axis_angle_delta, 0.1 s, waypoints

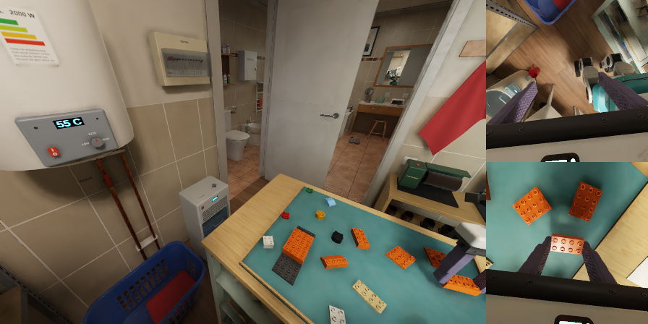R 175 -609 49, 0 0 -100, -59 -81 0, 62. L 231 292 324, 0 0 -100, 0 -100 0, 128. Base. Head -20 29. Camera 155 -31 500, 83 -29 -48, -34 -94 0

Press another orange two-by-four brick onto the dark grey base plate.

right position: 4.8 8.6 1.8; rotation: 0.02 -0.05 -1.00 5.2; gripper: 4.9
left position: 0.0 0.0 0.0
base: -0.1 0.0 0.0
head: 1.1 0.0
